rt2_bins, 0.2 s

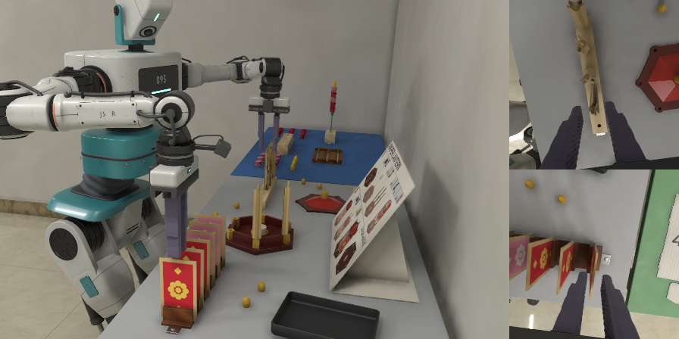R 452 -449 162, 0 0 -100, 18 -98 1, 20. L 365 302 183, 0 0 -100, 98 18 0, 32. Base. Camera 869 -1168 559, -33 90 -28, 93 36 3

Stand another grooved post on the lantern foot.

0 128 128 128 128 128 128 215 128 129 109 128 128 128 191 128 128 128
